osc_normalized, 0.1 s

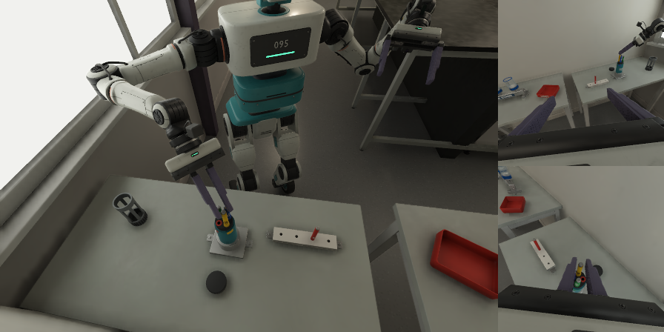R 568 -307 995, 68 23 -69, 32 -95 1, 22. L 353 331 1113, 70 -57 -42, -62 -78 2, 128. Base. Camera 842 -303 1487, -61 15 -78, 29 96 -4

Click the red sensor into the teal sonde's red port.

[-0.021, 0.010, 0.061, 0.001, -0.004, -0.007, 0.66, 0.000, 0.000, 0.000, 0.000, 0.000, 0.000, -1.00, 0.000, 0.000, 0.000]
